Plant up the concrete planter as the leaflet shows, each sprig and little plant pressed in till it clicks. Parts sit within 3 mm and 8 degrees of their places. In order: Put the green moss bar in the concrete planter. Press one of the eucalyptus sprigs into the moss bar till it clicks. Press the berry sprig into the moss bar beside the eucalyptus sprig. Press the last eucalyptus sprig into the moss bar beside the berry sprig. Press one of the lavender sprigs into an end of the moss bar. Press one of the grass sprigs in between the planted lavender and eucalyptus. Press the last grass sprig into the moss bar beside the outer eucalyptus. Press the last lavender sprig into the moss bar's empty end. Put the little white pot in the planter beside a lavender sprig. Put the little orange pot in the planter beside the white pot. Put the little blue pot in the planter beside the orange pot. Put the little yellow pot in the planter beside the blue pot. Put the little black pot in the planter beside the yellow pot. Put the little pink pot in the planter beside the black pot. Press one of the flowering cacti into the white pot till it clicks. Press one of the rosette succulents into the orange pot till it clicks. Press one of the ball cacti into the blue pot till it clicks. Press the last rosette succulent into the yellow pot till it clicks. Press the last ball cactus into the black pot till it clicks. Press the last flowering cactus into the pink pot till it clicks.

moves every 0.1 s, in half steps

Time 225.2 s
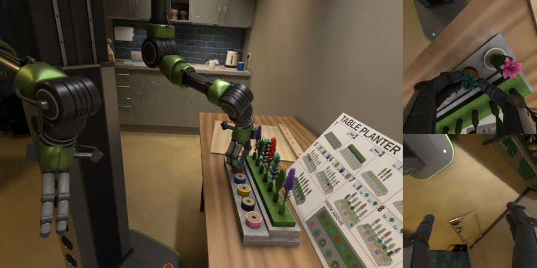C524 R430587335491593465561478424126t500425646i512574647m488574647e373500374 L538599413497600497568504573025t500521645i512479645m488479646e466517455

L500500500500500500500t500477490i500517495m500518494
hold
hold
hold
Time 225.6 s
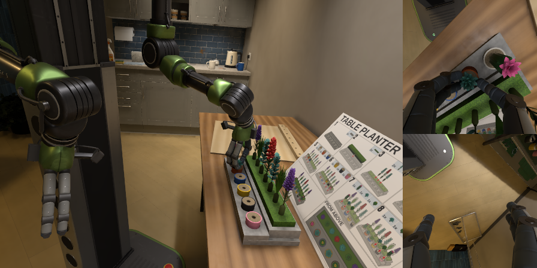C524 R430587335490593465561478424126t500425646i512574647m488574647e373500374 L539598413497600497568504573026t500521645i512478646m488478646e466518456

hold
Lt500478491
L500500500t500489497i500508498m500509498
Lt500501500i500500501m500500501
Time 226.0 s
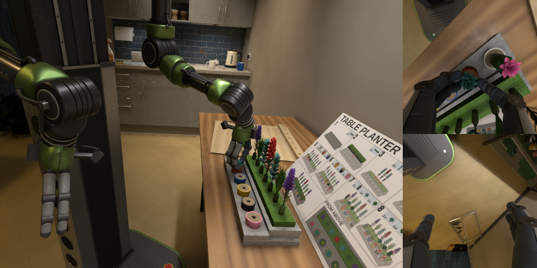C524 R430587335491593465561478424126t500425646i512574647m488574647e373500374 L539598413497600497568504573027t500521645i512478646m488478647e466518456

L498498502t500502500i500498500m500499500
L498496502t500502500i500497500m500497500
L498486502t500503499i500496499m500496499
L500472500t500509500i500491500m500491500
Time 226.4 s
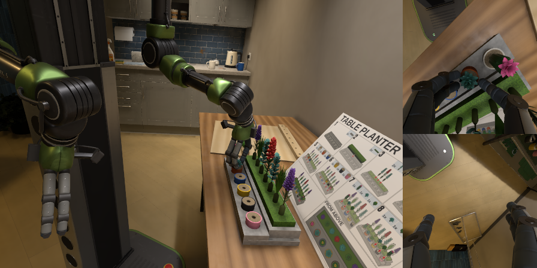C524 R430587335490593465561478424126t500425646i512574647m488574647e373500374 L538597413497600497568504573034t500525645i512474646m488474646e465517456

L500454502t500511500i500491500m500491500
L498438508500496500500
L494420528502486500500
L490410552502476500500
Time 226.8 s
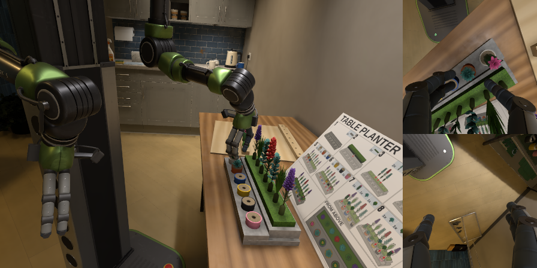C524 R430587335490593465561478424126t500425646i512574647m488574647e373500374 L538587415498600498565503576051t500535645i512466646m488467647e463517458

L486420574502466500500
L484438590502458500500
L480462596504452500500
L482478596504450500500
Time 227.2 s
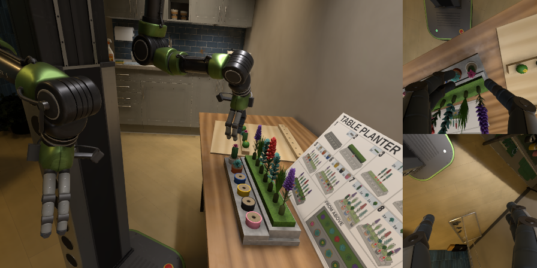C524 R430587335491593465561478424126t500425646i512574647m488574647e373500374 L535577429498600498546503589052t500535645i512466646m488466647e456516461

L484490592504450500500
L486496590504450500500
L492500586504450500500
L496504586502452500500
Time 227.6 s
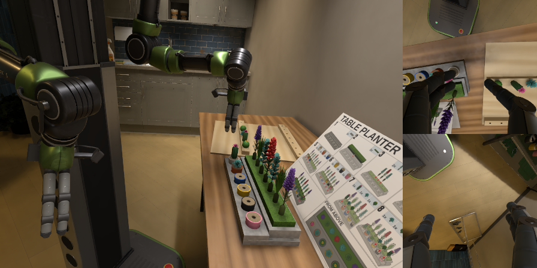C524 R430587335491593465561478424126t500425646i512574647m488574647e373500374 L534576442499600499523502597052t500535645i512466646m488466647e451515459

L500506584502452498500
L504508584502450498500
L510510584504450498500
L516512586504450500500
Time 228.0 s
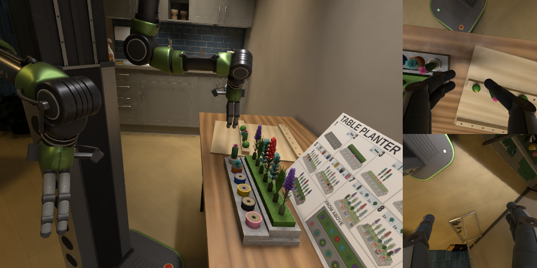C524 R430587335491593465561478424126t500425646i512574647m488574647e373500374 L535578458500600499492501600052t500535645i512466646m488466647e451515454

L522514590504450500500
L528516596502450500500
L536520602502450500500
L546522608502452500500
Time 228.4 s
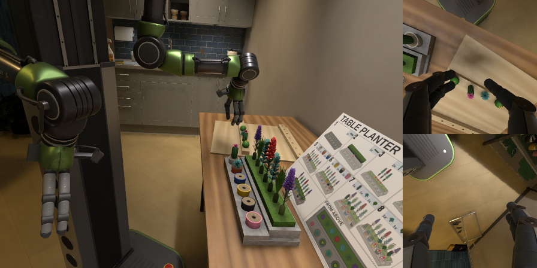C524 R430587335491593465561478424126t500425646i512574647m488574647e373500374 L538580471500600499467501595052t500535645i512466646m488466647e459517449

L556526614502452500500
L564530620502454500500
L568534622502458500500
L570536622502460500500
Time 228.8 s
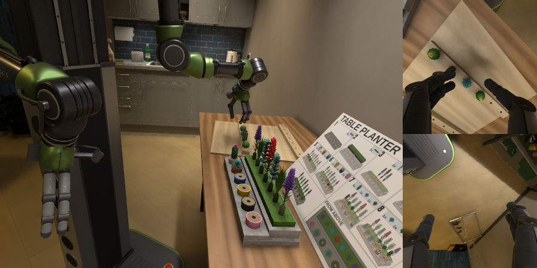C524 R430587335491593465561478424126t500425646i512574647m488574647e373500374 L550586492500600499442500581052t500535645i512466646m488466647e476518452

L570540618502464500500
L564544612502468500500
L550544588502476500500
L534540562500484500500
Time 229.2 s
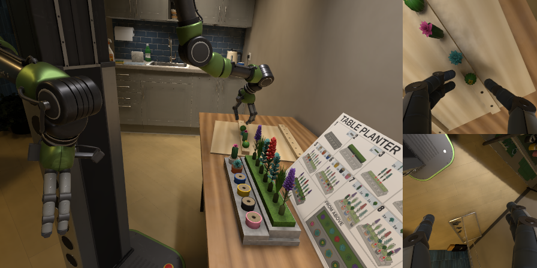C524 R430587335490593465561478424126t500425646i512574647m488574647e373500374 L560593509499600500429500570052t500535645i512466646m488466647e496514461

L518526532
L508512514502496498500
L502502504502498498500
hold
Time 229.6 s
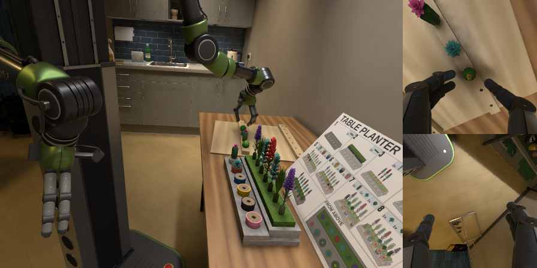C524 R430587335490593465561478424126t500425646i512574647m488574647e373500374 L561596512500600500427500568052t500535645i512466646m488466647e501512465

hold
hold
L498518498t500496500i500505500m500505500
L498536498
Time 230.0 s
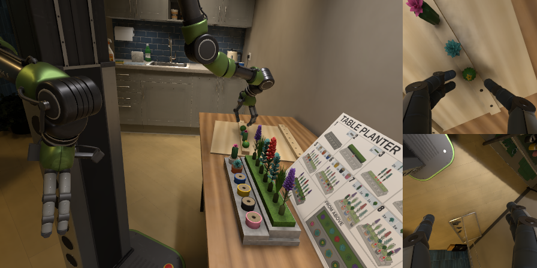C524 R430587335490593465561478424126t500425646i512574647m488574647e373500374 L561597512500600500427500568048t500533645i512468646m488468647e501512465

L498548498t500496500m500505500
L500546498500502500500t500496500i500504500m500505500
L500532498t500496500i500505500m500505500
Lt500496500m500505500
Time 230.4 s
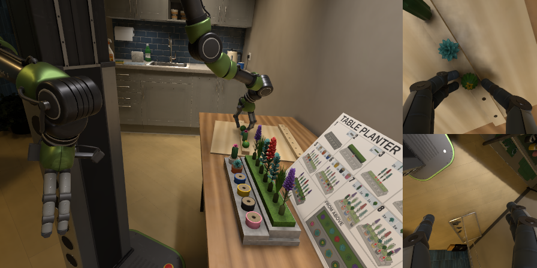C524 R430587335490593465561478424126t500425646i512574647m488574647e373500374 L561604512500600500427500569039t500529645i512472646m488473647e505511466

L498504500500500500500t500496500i500504500m500505500
Lt500496500i500504500m500505500
L498498500t500496500i500504500m500505500
Lt500496500i500504500m500505500
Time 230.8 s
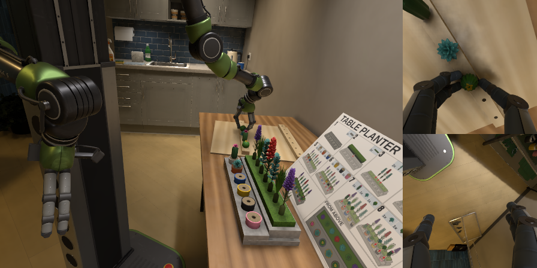C524 R430587335490593465561478424126t500425646i512574647m488574647e373500374 L561605512500600500427500569028t500524645i512478646m488480647e505510466

Lt500496500i500504500m500505500
Lt500496500i500504500m500505500
L498488498t500501501i500504501m500501500
L498476498i500504500
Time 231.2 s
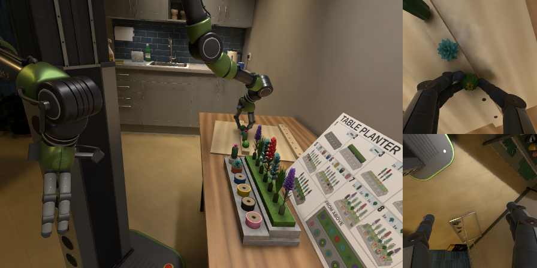C524 R430587335490593465561478424126t500425646i512574647m488574647e373500374 L561604512500600500427500569024t500523646i512481647m488482647e505510466

L498460498t500501500i500505500m500500499
L498454500t500494498i500503499m500505499
L498462500t500485495i500508497m500511497
Lt500481492i500511495m500514495
